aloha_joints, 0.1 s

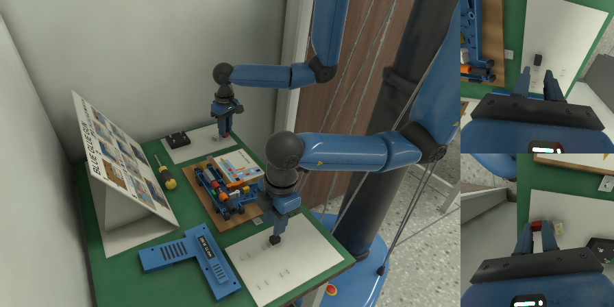R joints 22 -11 104 0 -93 43, 345 -324 811, 0 0 -100, 91 41 0, 21. L joints -9 -4 107 0 -103 16, 403 164 863, 0 -1 -100, -12 99 -1, 30. Torso joints 752. Base. Camera 660 542 1432, -28 -73 -62, -93 37 -1
[-0.154, -0.074, 1.870, 0.009, -1.798, 0.272, 0.32, 0.390, -0.195, 1.823, 0.001, -1.626, 0.754, 0.22, 0.752, 0.000, 0.000, 0.000]

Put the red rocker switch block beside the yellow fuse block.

[-0.047, -0.079, 1.875, 0.000, -1.798, 0.164, 0.32, 0.390, -0.194, 1.822, 0.001, -1.626, 0.754, 0.12, 0.752, 0.000, 0.000, 0.000]
